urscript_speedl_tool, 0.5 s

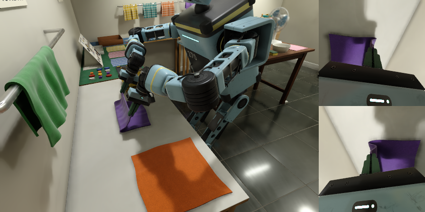R -249 473 870, -51 84 -18, 79 54 29, 2. L -163 474 640, -51 84 -18, -79 -54 -28, 3. Base. Camera 1349, -3 56 83, 100 5 0

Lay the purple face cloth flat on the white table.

speedl(in_tool([-0.001, 0.016, -0.004, 0.06, 0.01, 0.01]), a=5) # right
rq_move(250) # right
speedl(in_tool([-0.001, -0.016, -0.003, -0.06, -0.01, -0.01]), a=5) # left
rq_move(255) # left
set_base([0.000, 0.000, 0.000])
